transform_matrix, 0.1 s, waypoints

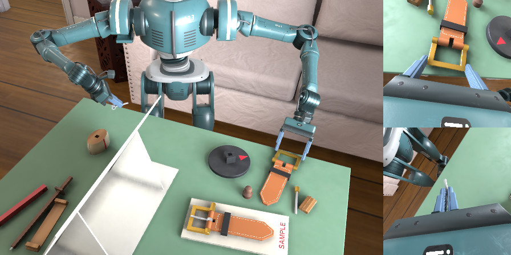R 311 -215 91, -23 55 -81, 93 38 -1, 5. L 501 440 16, 61 -33 -72, -47 -88 0, 90. Base. Camera 1421 81 979, -74 -1 -67, -1 100 0
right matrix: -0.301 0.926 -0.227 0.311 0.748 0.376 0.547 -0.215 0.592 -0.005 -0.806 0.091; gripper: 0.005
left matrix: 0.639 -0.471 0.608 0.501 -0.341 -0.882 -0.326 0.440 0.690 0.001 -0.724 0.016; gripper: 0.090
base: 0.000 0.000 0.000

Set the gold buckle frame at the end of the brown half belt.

right matrix: -0.297 0.929 -0.222 0.311 0.753 0.371 0.543 -0.216 0.587 -0.006 -0.810 0.091; gripper: 0.000
left matrix: 0.639 -0.472 0.608 0.501 -0.339 -0.882 -0.328 0.438 0.691 0.003 -0.723 0.016; gripper: 0.100
base: -0.001 0.000 0.000
